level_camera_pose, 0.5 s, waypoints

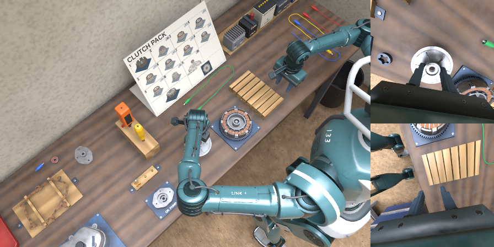R 336 1171 718, -2 100 0, -68 -1 74, 40. L -1 1258 522, 0 100 1, 53 -1 85, 39. Base. Camera 1328, -3 90 43, 100 4 0
R584793429498600500432499574040 L500814380500600501553499585039 B500500500

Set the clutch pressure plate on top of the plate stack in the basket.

L521805393500600501565499576030
